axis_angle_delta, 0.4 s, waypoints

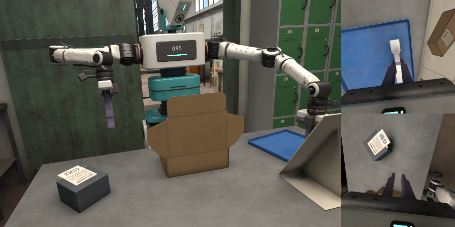R 399 -345 182, 27 0 -96, -96 2 -27, 22. L 575 430 17, 0 -1 -100, 98 20 0, 18. Base. Camera 1277 -293 460, -94 20 -28, 23 97 -6

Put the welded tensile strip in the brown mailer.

left position: -0.1 -0.2 4.0; rotation: 0.35 -0.90 0.26 0.1; gripper: 0.0
base: 0.0 0.0 0.0
